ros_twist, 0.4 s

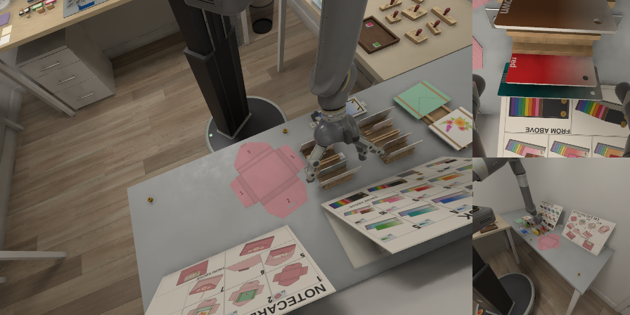R 592 -249 869, 41 -28 -87, 56 83 0, 152, tips 0 -89 176, 30 125 157, 0 87 178, -30 124 158. Base. Camera 562 -574 1516, -35 26 -90, 81 57 -16

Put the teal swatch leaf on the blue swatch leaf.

twist: {linear: {x: 0.031, y: -0.022, z: -0.054}, angular: {x: -0.20, y: -0.27, z: 0.02}}
gripper: {position: 0.152}
thumb: {thumb_x: 0.000, thumb_y: 0.000, thumb_z: 0.000}
index: {index_x: 0.000, index_y: 0.000, index_z: 0.000}
middle: {middle_x: 0.000, middle_y: 0.000, middle_z: 0.000}
ring: {ring_x: 0.000, ring_y: 0.000, ring_z: 0.000}
cmd_vel: {linear: {x: 0.000, y: 0.000}, angular: {z: 0.000}}
